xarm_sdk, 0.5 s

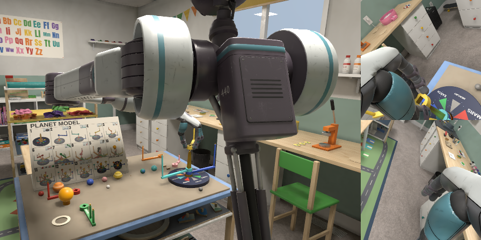R 884 -410 352, 1 0 -100, 100 0 1, 119, tips 21 -14 152, 30 130 154, 6 130 155. L 558 -83 183, 0 -2 -100, 22 98 -2, 21, tips 21 -34 153, 33 -75 155, 8 -76 154. Camera -546 316 536, 94 -29 -20, -29 -96 3
right.set_servo_cartesian([883.7, -409.8, 351.9, 179.7, -0.1, 90.1])
right.set_gripper_position(850)
right.move_thumb(21.3, -13.6, 151.9)
right.move_index(29.9, 129.6, 153.6)
right.move_middle(5.8, 130.3, 154.5)
left.set_servo_cartesian([558.0, -82.7, 182.7, -179.0, 0.0, 167.2])
left.set_gripper_position(149)
left.move_thumb(21.1, -34.2, 153.0)
left.move_index(33.4, -74.5, 155.1)
left.move_middle(8.5, -76.5, 154.0)

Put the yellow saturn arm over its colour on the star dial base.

right.set_servo_cartesian([884.1, -410.0, 351.5, 179.7, -0.1, 90.1])
right.move_thumb(21.2, -13.5, 151.9)
right.move_index(30.0, 129.5, 153.6)
right.move_middle(5.7, 130.2, 154.5)
left.set_servo_cartesian([559.8, -83.7, 115.1, -178.6, 0.3, 167.2])
left.set_gripper_position(43)
left.move_thumb(24.3, -63.2, 143.2)
left.move_index(31.0, -58.4, 148.8)
left.move_middle(8.2, -63.2, 148.1)
